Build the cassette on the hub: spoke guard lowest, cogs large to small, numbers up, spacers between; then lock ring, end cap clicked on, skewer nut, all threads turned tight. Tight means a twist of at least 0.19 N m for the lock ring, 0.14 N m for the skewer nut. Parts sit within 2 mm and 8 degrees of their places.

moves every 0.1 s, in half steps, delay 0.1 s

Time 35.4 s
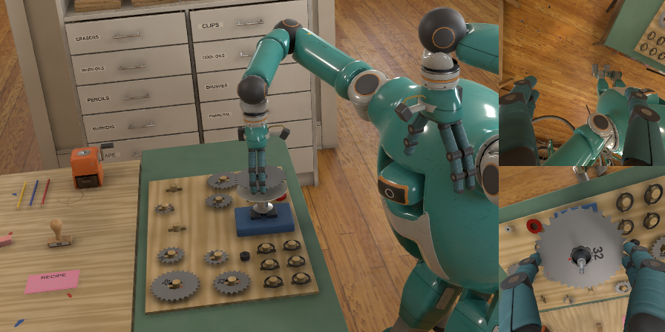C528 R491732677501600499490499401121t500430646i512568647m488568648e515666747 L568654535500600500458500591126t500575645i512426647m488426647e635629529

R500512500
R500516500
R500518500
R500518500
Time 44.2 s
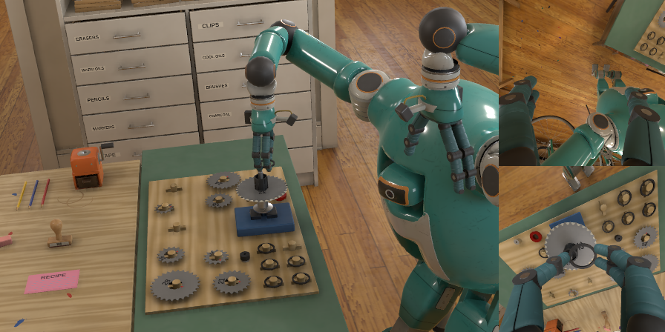C528 R495718671499600497476497403035t500474645i512526646m488526646e511665744 L568654535500600500458500591126t500575645i512426647m488426647e635629528

R483542533
R490554516
R497550505
R500534500
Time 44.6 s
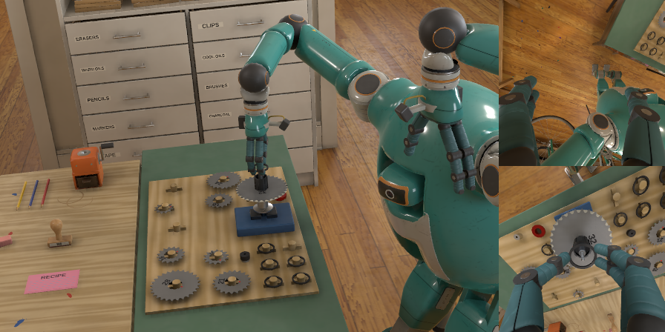C528 R491727678500600498476498403035t500474645i512526647m488526646e517663748 L568654535500600500458500591126t500575645i512426647m488426647e635629528

R500518500
R500508500
hold
hold
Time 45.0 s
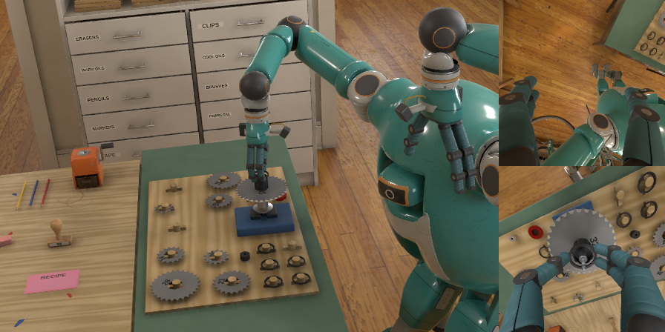C528 R491730678499600498476498403035t500474645i512526647m488526646e517664748 L568654535500600500458500591126t500575645i512426647m488426647e635629528

R500500500
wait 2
R500504500
R498506498
R500504498
R502502500
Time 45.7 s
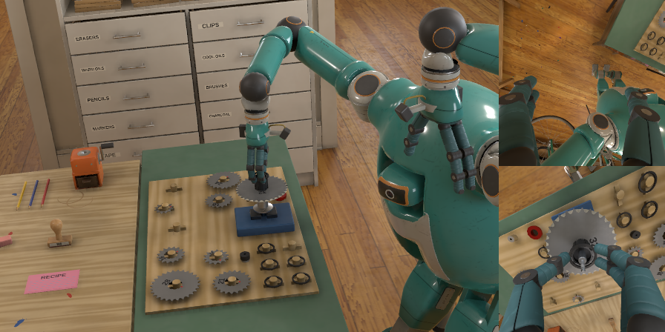C528 R491731677499600498476497403035t500474645i512526647m488526646e517665748 L568654535500600500458500591126t500575645i512426647m488426647e635629528

R501500504
R497500504
hold
R499502496
